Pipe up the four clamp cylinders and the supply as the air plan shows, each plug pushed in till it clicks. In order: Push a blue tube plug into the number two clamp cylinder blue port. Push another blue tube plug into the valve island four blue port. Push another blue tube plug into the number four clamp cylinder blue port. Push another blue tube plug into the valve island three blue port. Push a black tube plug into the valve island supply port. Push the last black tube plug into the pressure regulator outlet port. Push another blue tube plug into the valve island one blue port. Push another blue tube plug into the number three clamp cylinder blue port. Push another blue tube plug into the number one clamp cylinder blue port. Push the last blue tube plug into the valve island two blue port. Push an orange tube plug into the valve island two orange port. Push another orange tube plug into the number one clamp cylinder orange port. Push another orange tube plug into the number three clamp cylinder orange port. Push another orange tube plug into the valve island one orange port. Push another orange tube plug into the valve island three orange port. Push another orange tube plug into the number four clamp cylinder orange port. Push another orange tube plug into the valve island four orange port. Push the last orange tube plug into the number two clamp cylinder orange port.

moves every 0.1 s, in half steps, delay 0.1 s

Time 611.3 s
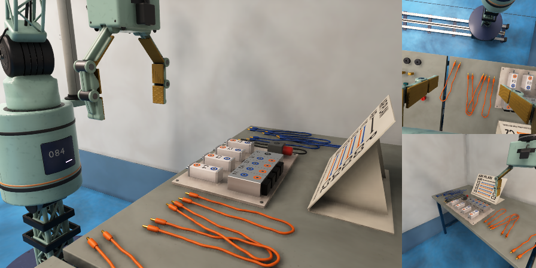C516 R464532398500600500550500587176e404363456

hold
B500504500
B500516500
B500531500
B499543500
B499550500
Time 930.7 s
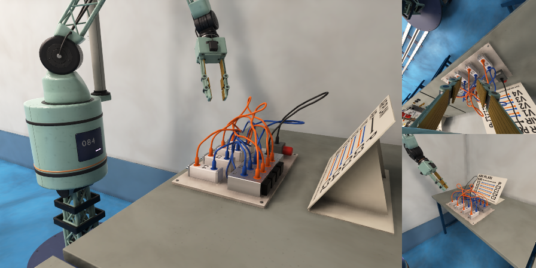C516 R516543534512582445598500520050e450370564

hold
hold
hold
hold
hold
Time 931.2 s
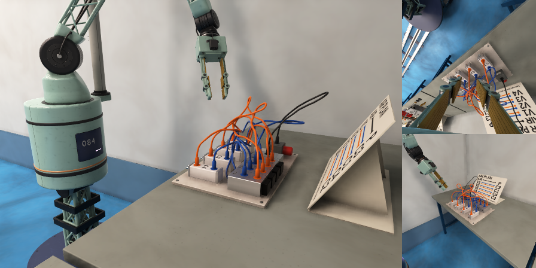C516 R516542535511582444598500520050e450370565

hold
hold
hold
hold
hold
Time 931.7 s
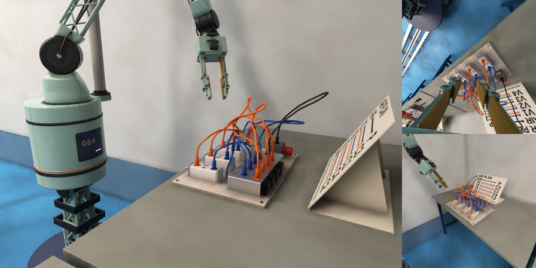C516 R516542535511582444598501520050e450370565

done
